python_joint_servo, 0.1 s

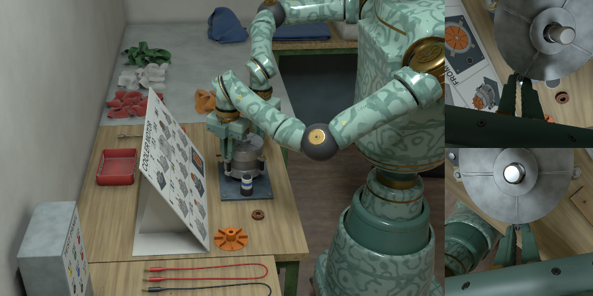R joints 91 17 -101 98 111 -93 53, 435 -29 118, -1 1 -100, 83 -55 -1, 9. L joints 63 10 -53 76 97 -133 -26, 539 77 117, 1 0 -100, -84 55 -1, 9. Torso joints 329. Base. Camera 633 1358 946, -5 -84 -53, -100 7 -1
right.servo_j([1.593, 0.296, -1.769, 1.707, 1.932, -1.617, 0.930])
right.gripper.move(0.009)
left.servo_j([1.099, 0.180, -0.929, 1.326, 1.691, -2.316, -0.457])
left.gripper.move(0.009)
torso.move(0.329)
base.move(0.000, 0.000, 0.000)

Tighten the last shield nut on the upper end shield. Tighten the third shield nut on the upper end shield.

right.servo_j([1.645, 0.277, -1.830, 1.711, 1.946, -1.553, 1.418])
right.gripper.move(0.006)
left.servo_j([1.083, 0.158, -0.886, 1.318, 1.681, -2.354, -0.950])
left.gripper.move(0.007)
torso.move(0.328)
